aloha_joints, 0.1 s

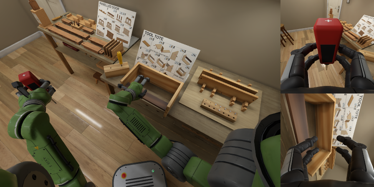R joints -40 -23 64 67 -24 -108 102, 538 -88 985, 69 -53 -49, 41 -28 87, 50, tips 18 -33 147, 18 33 146, -18 33 147, -18 -33 146. L joints 25 -31 40 128 22 -79 113, 486 385 1115, 85 39 -35, 42 -91 1, 35, tips 19 25 146, 18 -26 145, -18 -25 145, -18 25 146. Torso joints 725. Base. Camera 102 -7 1559, 55 -8 -83, -13 -99 0
[0.431, -0.544, 0.700, 2.231, 0.392, -1.386, 1.978, 0.27, 0.019, 0.025, 0.146, 0.018, -0.026, 0.145, -0.018, -0.025, 0.145, -0.018, 0.025, 0.146, -0.706, -0.402, 1.113, 1.168, -0.416, -1.882, 1.773, 0.39, 0.018, -0.033, 0.147, 0.018, 0.033, 0.146, -0.018, 0.033, 0.147, -0.018, -0.033, 0.146, 0.725, 0.000, 0.000, 0.000]

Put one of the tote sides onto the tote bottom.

[0.430, -0.540, 0.689, 2.240, 0.391, -1.388, 1.979, 0.16, 0.019, -0.013, 0.125, 0.017, 0.025, 0.113, -0.019, 0.025, 0.113, -0.019, -0.025, 0.116, -0.539, -0.452, 1.220, 1.230, -0.211, -1.888, 1.569, 0.39, 0.018, -0.033, 0.147, 0.018, 0.033, 0.146, -0.018, 0.033, 0.146, -0.018, -0.033, 0.146, 0.726, 0.000, 0.000, 0.000]
